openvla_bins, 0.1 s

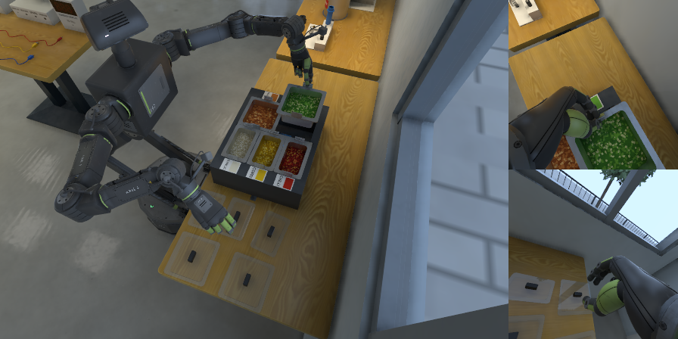R -87 159 866, 26 59 77, 69 44 -57, 30, tips 15 24 124, 24 69 125, 6 69 125, -10 40 66, -22 39 60. L 215 -349 1180, 12 96 25, -37 27 -89, 0, tips 17 -38 125, 22 -53 121, 9 -55 118, -10 -40 66, -21 -39 60. Base. Camera 1065, -1 -54 -84

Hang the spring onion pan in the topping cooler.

128 128 128 128 128 128 79 128 128 128 128 128 128 128 128 128 128 128 128 128 128 128 128 130 130 128 128 128 0 128 128 128 128 128 128 128 128 128 128 128 128 128 128 128 128 128 128
